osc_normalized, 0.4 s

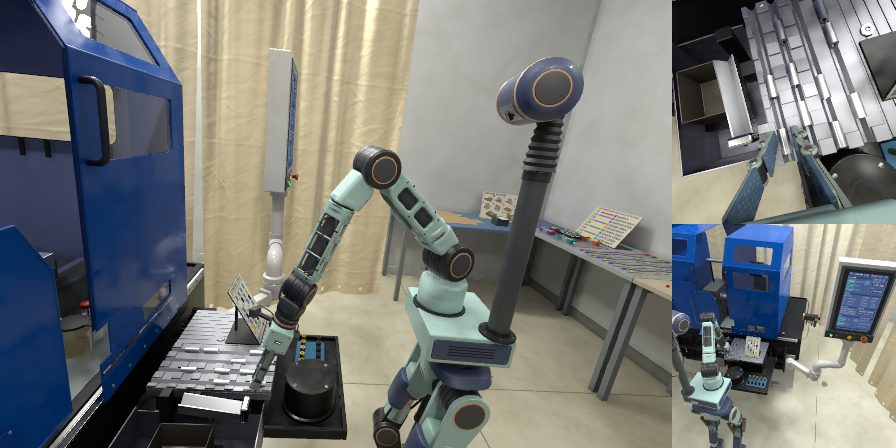R 527 141 870, 34 2 -94, 5 -100 0, 25. Base. Camera 375 886 1514, -2 -96 -26, -100 0 9

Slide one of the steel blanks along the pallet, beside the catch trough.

[0.004, 0.003, -0.001, 0.000, 0.000, 0.000, 0.98, 0.000, 0.000, 0.000]
